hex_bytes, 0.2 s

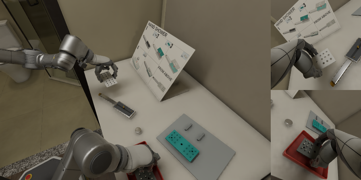R -6 527 149, 5 99 -13, 92 0 38, 53, tips 13 16 134, 26 85 135, 7 86 135, -11 46 60. L -168 459 557, 0 100 -1, -85 -1 -52, 53, tips 13 -14 134, 26 -83 135, 7 -83 135, -11 -47 60. Base. Camera 565, -4 71 71, 100 5 0

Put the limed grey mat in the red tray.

8187FF886800800800A1A800800800800800800800800800800800800800800800800800800A29800800800800800800800800800800800800800800800
